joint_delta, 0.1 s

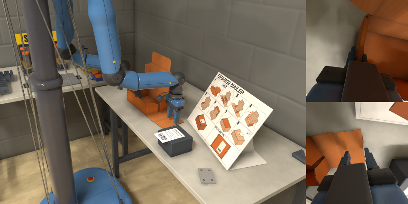R joints 9 -1 86 4 -86 -8, 422 -253 35, 0 7 -100, -1 -100 -7, 46. L joints -23 -11 90 -11 -57 27, 425 105 22, 42 -1 -91, -1 -100 0, 14. Torso joints 818. Base. Camera -344 -1199 725, 50 74 -44, 84 -55 3

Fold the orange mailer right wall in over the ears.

R505503475504519498500 L497500481486528518498 B500500500
